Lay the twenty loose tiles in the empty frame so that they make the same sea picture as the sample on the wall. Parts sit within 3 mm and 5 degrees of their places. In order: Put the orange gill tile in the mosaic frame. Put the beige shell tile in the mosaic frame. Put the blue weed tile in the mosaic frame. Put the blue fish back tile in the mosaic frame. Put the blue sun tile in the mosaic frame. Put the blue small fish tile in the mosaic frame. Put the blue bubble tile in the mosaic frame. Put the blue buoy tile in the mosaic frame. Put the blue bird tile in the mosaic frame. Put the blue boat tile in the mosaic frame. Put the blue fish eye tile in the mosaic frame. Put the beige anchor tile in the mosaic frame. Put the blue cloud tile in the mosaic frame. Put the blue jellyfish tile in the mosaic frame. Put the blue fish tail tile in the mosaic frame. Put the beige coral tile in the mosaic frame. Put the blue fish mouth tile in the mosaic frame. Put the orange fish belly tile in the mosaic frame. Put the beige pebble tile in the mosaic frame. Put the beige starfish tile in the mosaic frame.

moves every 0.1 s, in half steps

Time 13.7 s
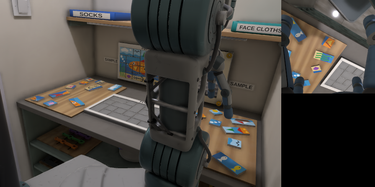C522 R543559381500600500427500569161t500407658i593500658m500593658r407500658e513502317

hold
B495500504
B483500515
B467499530
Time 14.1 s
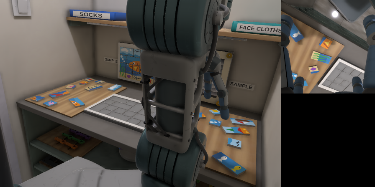C522 R539559380500600500426500567161t500407658i593500658m500593658r407500658e511502315

R495496497 B455498541
B449498545
B449498543
R500500500 B456498537
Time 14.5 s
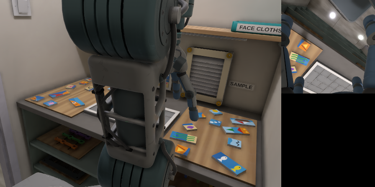C522 R515559371500600500417500556161t500407658i593500658m500593658r407500658e498502305

B469499527
B486500512
R505504503 B502500509
B514500521
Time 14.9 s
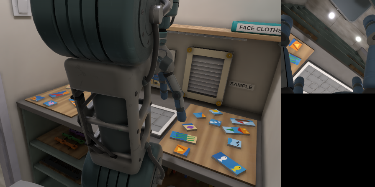C522 R509559370500600500415500552161t500407658i593500658m500593658r407500658e493502300

B524501541
B531501557
R500500503 B535502563
B535502561
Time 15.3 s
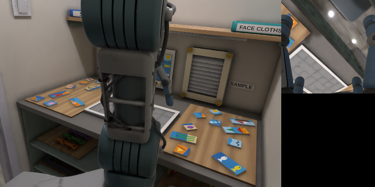C522 R502559392500600500407500537161t500407658i593500658m500593658r407500658e497502318

B530501552
B521501536
B511500518
B509500498
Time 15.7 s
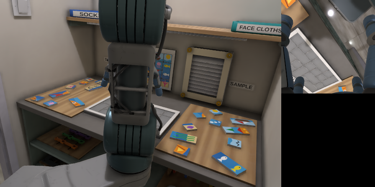C522 R496559403500600500404500528161t500407658i593500658m500593658r407500658e498502332

B519500479
B534499463
R505504506 B546498453
B550498451
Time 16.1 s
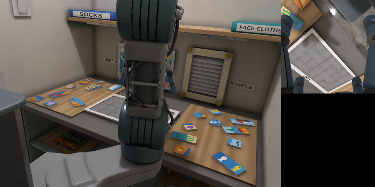C522 R512559413500600500408500539161t500407658i593500658m500593658r407500658e504502340

B546498457
B534499468
B518500483
hold
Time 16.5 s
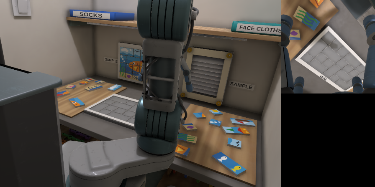C522 R524559421500600500411500546161t500407658i593500658m500593658r407500658e512502350

R495496497
hold
hold
hold
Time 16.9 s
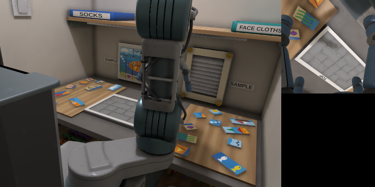C522 R523559420500600500411500546161t500407658i593500658m500593658r407500658e512502350

Rt500501500i499500500m500499500r501500500
R502506499t500512500i488500500m500488500r512500500e489506499
R506516495e470512498
R509540485t500511500i489500500m500489500r511500500e466518489
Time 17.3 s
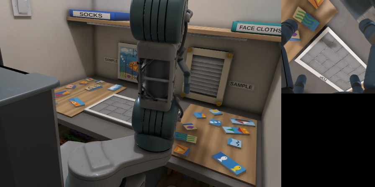C522 R524562420500600500411500546146t500418658i583500658m500583658r417500658e510503350

R517566474t500510499i490500499m500490499r510500499e476516478
R529598459t500511500i489500500m500489500r511500500
R539622449t500511500i489500500m500489500r511500500
R544628443t500512500i489500500m500489500r511500500
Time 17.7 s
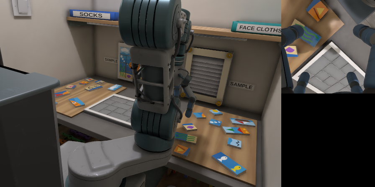C522 R531583411499600500411499546122t500430658i571500658m500571658r429500658e506506345

R547620440t500511500i489500500m500489500r511500500e522486483
R547594440t500511500i489500500m500489500r511500500e540478484
R544564440t500512500i489500500m500489500r511500500e538480480
R535534450t500512500i489500500m500489500r511500500e522486480
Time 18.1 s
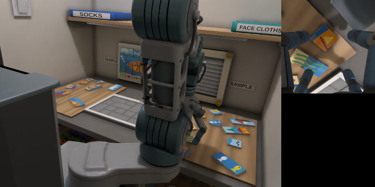C522 R540601399499600500411500546096t500444658i559500658m500559658r441500658e512502342

R526516465502498499500t500512500i488500500m500488500r512500500e512492483
R517506479t500512500i488500500m500488500r512500500e507496487
R509502488t500511500i488500500m500488500r512500500e505498493
Rt500506500i489500500m500489500r511500500e503500498
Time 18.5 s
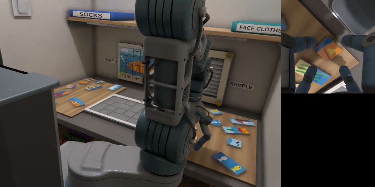C522 R543602395500600500411500545068t500459658i546500658m500546658r454500658e513501340

Rt500503500i494500500m500494500r506500500
Rt500502499i497500499m500497499r503500499
Rt500501500i498500500m500498500r502500500
hold
R501504502i499500500m500499500
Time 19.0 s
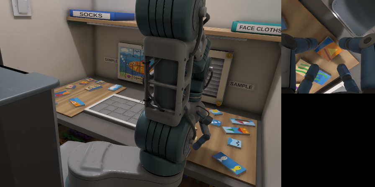C522 R543602395500600500411500545060t500461658i540500658m500540658r460500658e514501340

R500512503r501500500
R498518504
R497520502
R500520500e516496510
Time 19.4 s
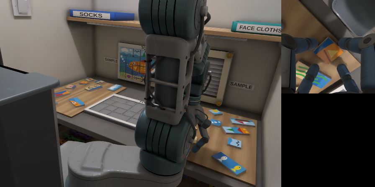C522 R543606395500600500411500545060t500461658i540500658m500540658r460500658e515500342

R500520500e517496509
R499516498t500506500i495500500m500495500r506500500
R500512500
R500508500t500506500i495500500m500495500r506500500
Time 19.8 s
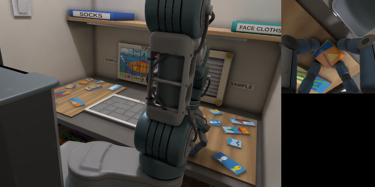C522 R543609395500600500411500545051t500466658i536500658m500536658r465500658e517500344

Rt500506500i495500500m500495500r506500500
Rt500505500i495500500m500495500r506500500
Rt500506500i495500500m500495500r506500500
Rt500501500i495500500m500499500r501500500
Rt500506498i492500497m500491497r509500497
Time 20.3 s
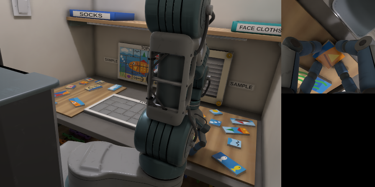C522 R543609395500600500411500545044t500470658i532500658m500532658r469500658e517500344

Rt500512495i483500493m500482493r518500492
Rt500517492i475500488m500474488r526500487
R500500500r525500488
R500498500
hold
R499496498t500510496i481500492m500481492r519500492e506500495
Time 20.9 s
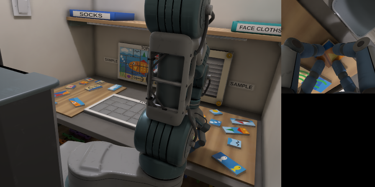C522 R543608395500600501411500545028t500478654i524500655m500524655r477500655e517500343

R502498499t500507498i487500494e509500495
R500496497t500508497i486500493m500486493r515500493
R500490500i484500493m500485493r516500493
R498482504t500510495i483500492m500484492r517500491
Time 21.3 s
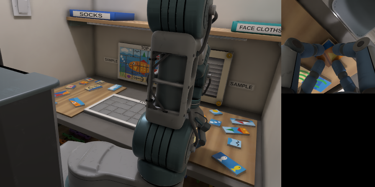C522 R543607395500600500411500545028t500477655i524500655m500524655r478500655e518500342

R497470505500504500500
R487468515500514500500
R470474533500530500500
R452484555500544500500
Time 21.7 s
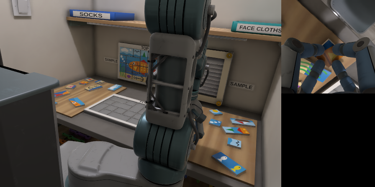C522 R540601399500600501416500555028t500477655i524500655m500524655r478500655e517500340

R432492579498556501500
R415498596498562501500
R407500605500564500500
R404502608500566500500
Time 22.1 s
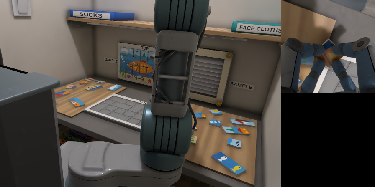C522 R524600417500600500446501584028t500477655i524500655m500524655r478500655e519500355

R403500609501566502500
R404500611501564502500e483514608
R405500609503564500500
R406502604503566500500
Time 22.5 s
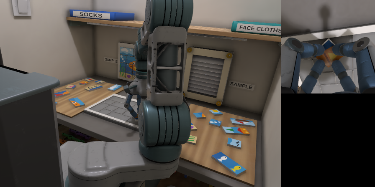C522 R504601440501600499490501600028t500477655i524500655m500524655r478500655e515502378

R407504605501566502500
R415508596501562502500
R435510576503556500500
R455508553503546500500
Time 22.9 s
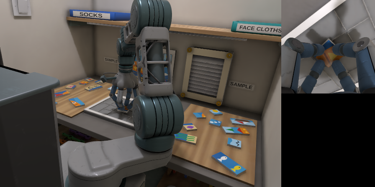C522 R486602459500600499534501594028t500477655i524500655m500524655r478500655e506506398

R476506531503530500500
R490502513501514502500
R498500504
hold
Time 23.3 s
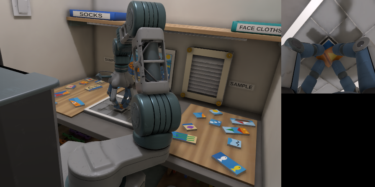C522 R482603463500600499547501588028t500477655i524500655m500524655r478500655e504507402

hold
hold
R502506499
R500512497502502499500
R500512497
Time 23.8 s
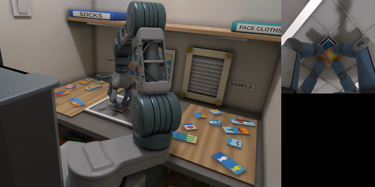C522 R482604463500600500547500588028t500477655i524500655m500524655r478500655e504508402

R502510499m500483492
R500508500t500504498i489500495m500490496r510500495
R500506500t500494501i502500500m500503500r496500500
Rt500487502i512500502m500512502r487500502
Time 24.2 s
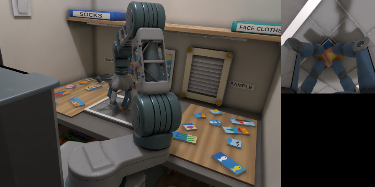C522 R482606463500600500547500588028t500477655i524500655m500524655r477500655e503508402

R502496499t500485503i514500503m500514503r484500503
Rt500490502r487500503
Ri505500501m500505501r494500501
hold
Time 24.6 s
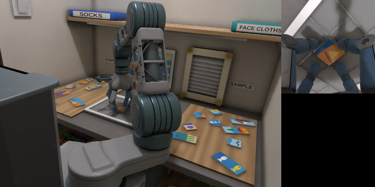C522 R483605463500600500547500588055t500463658i537500658m500537657r463500658e504508402

hold
R500496500t500498500i502500500m500503500r498500500
R500492500
R504486499500498500500r498500500
R512482496500496500500
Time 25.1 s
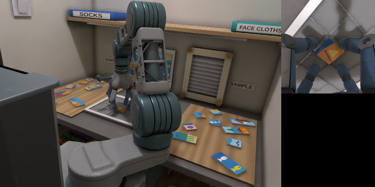C522 R483604463500600500547500588059t500461658i539500658m500539657r461500658e504507401

R531482488498488501500i501500500
R552488479498480501500
R579496471500474500500
R600498465500470500500
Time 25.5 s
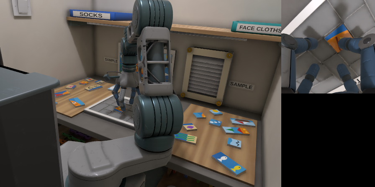C522 R493601459500600500535500594060t500461658i539500658m500540657r461500658e509506396

R615500459500468500500
R620500455500468500500
R620500455499468498500
R620500455499468498500
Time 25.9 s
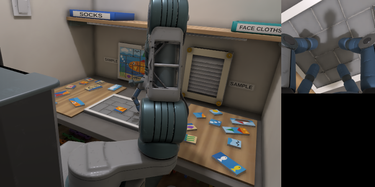C522 R518601450500600500513500599060t500461658i539500658m500540657r461500658e518504386

R619500458500468500500
R621500456500470500500e539506465
R616504457499470498500e537510473
R608508459500468497500
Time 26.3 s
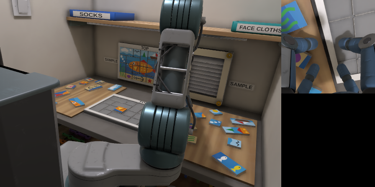C522 R543602441499600500490500600060t500461658i540500658m500540657r461500658e526505379

R589512468500470497500
R568512477500476500500
R540510486500484500500
R519506492
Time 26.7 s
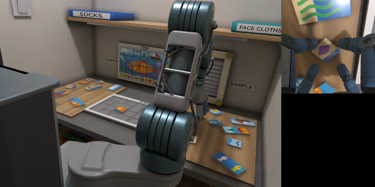C522 R557604436499600500473500596060t500461658i539500658m500540657r461500658e531506377

R506502498500498497500
hold
hold
hold
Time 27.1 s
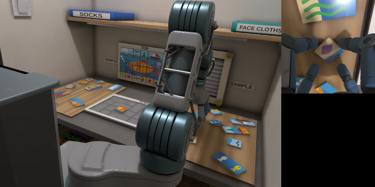C522 R558604436500600500472500596060t500461658i540500658m500540657r461500658e531506377

R498508501
R498516501
R497520500
R499518498t500505500i494500500m500495500r505500500
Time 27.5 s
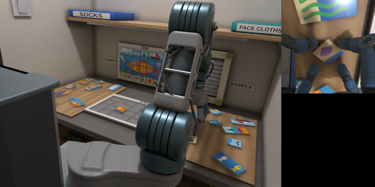C522 R558607436500600500472500596060t500461658i540500658m500540657r461500658e532507378

R500514500
R501508502500498500500t500505500m500495500r505500500
R500504500t500505500i494500500m500495500r505500500
R500502500500500500500t500505500i494500500m500495500r505500500
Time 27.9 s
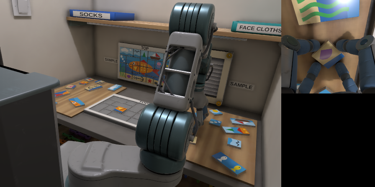C522 R558609436500600500471500596049t500467658i533500658m500534657r466500658e532507379

R500500500t500505500m500495500r505500500
Rt500506500i498500500m500495500r502500500
Rt500504499i493500498m500494498r506500498
Rt500510496i484500494m500485494r516500494
R500500500t500515493i475500489m500476489r524500489
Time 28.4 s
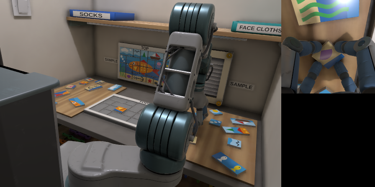C522 R558609436500600500471500596041t500471658i530500658m500531657r469500658e532507379

R500498500t500516492i475500488m500476488r525500488
R500496500
R500500500t500508497i484500493m500486494r515500494
R500498500t500509496i484500492m500485493r516500493
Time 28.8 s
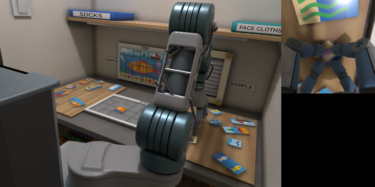C522 R558608436500600500471500596028t500477655i523500655m500523655r476500655e532507379

R500494500t500510496i483500492m500484493r517500492
R500488500i482500491m500483492r518500491
R498480501
R493470501500502500500
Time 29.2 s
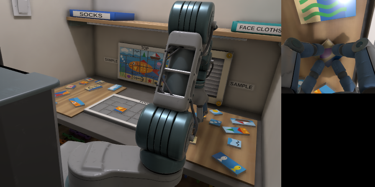C522 R558605436500600500471500596028t500477655i523500655m500523655r476500655e531507378

R478468504500508500500
R456474512500514500500
R429486520500520500500
R404494524500524500500
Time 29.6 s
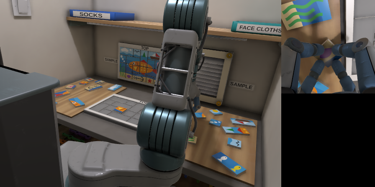C522 R547601439501600500483500599028t500477655i523500655m500523655r476500655e527504376

R387498527498526501500
R378500529498528501500
R375502532500528500500
R372500531501528502500
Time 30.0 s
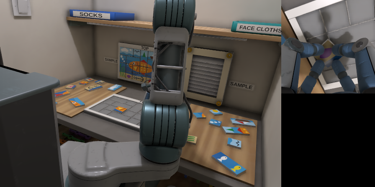C522 R521601445501600500503500600028t500477655i523500655m500523655r476500655e520503380

R372500531501526502500
R374500530500526503500e467508536
R374500530498528501500
R375500529501528502500
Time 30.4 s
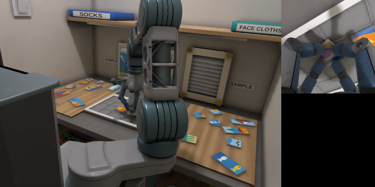C522 R495601451501600500522500597028t500477655i523500655m500523655r476500655e512504387

R375502532501528502500
R381504530501528502500
R396506526500526500500
R418510521500524500500
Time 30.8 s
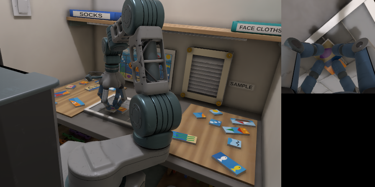C522 R471602457501600500541500591028t500477655i523500655m500523655r476500655e502506398

R444508516501518502500
R471504508501510502500
R487502503501504502500
hold
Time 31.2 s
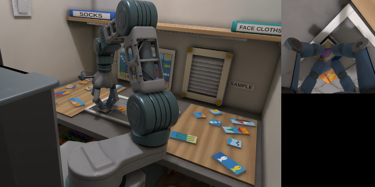C522 R465603458500600500547500588028t500477655i523500655m500523655r476500655e497507402

hold
hold
R500504500
R500510500
